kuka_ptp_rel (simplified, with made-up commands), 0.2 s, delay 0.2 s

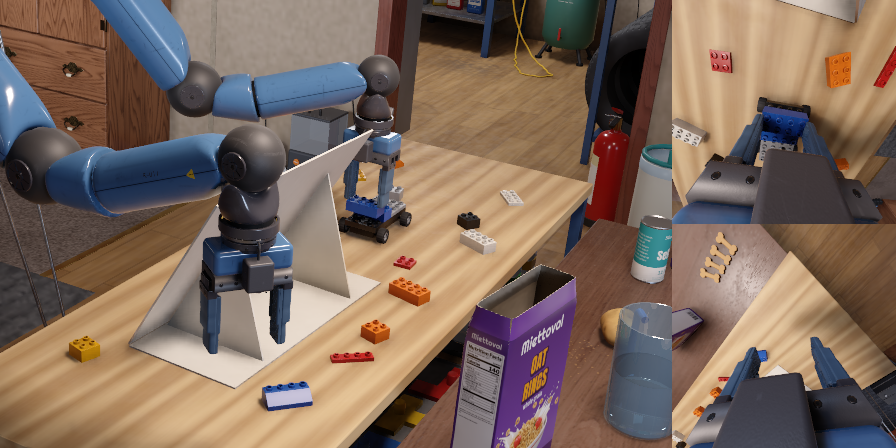R joints 10 43 70 0 -112 36, 652 -318 1039, 0 0 -100, -73 -69 0, 73. L joints 22 30 74 0 -105 -121, 571 414 943, -1 0 -100, -99 16 1, 57. Torso joints 755. Base. Camera 1102 -1385 1687, -28 87 -39, 94 34 7

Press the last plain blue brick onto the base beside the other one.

R: PTP_REL {A1 -0.01, A2 -0.03, A3 0.08, A4 -0.01, A5 -0.04, A6 0.01}
L: PTP_REL {A1 0.16, A2 -0.14, A3 -0.68, A4 0.01, A5 0.83, A6 -0.16}
L: GRIP(46.8)
